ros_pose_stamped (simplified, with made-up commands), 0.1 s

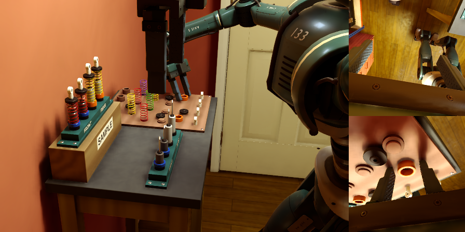R 426 -438 16, -36 19 -91, -46 -89 0, 42. L 316 366 388, 0 0 -100, 0 -100 0, 110. Base. Camera 218 835 547, 17 -89 -43, -98 -19 1
right_pose: {position: {x: 0.4263, y: -0.4379, z: 0.0158}, orientation: {x: -0.949, y: 0.234, z: 0.204, w: 0.049}}
right_gripper: {position: 0.0425}
left_pose: {position: {x: 0.3162, y: 0.3655, z: 0.3882}, orientation: {x: -1.000, y: -0.001, z: 0.000, w: 0.000}}
left_gripper: {position: 0.1100}
base: {forward: 0.0000, left: 0.0000, turn_left: 0.000}

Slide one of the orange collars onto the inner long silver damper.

right_pose: {position: {x: 0.4262, y: -0.4380, z: 0.0161}, orientation: {x: -0.949, y: 0.234, z: 0.204, w: 0.049}}
right_gripper: {position: 0.0255}
base: {forward: -0.0001, left: 0.0000, turn_left: 0.000}
